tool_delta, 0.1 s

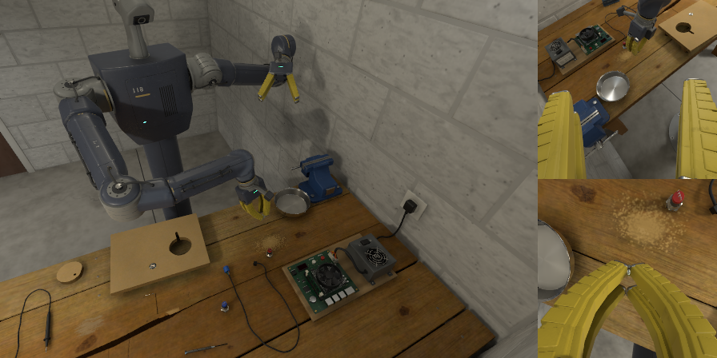R 7 791 684, 31 95 -9, -74 18 -65, 1. L 59 501 1019, -7 58 -81, -99 5 12, 110. Camera 871, 3 67 74, 100 -4 0

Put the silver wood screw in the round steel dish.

R489450506502497497499 L500500500500500500500
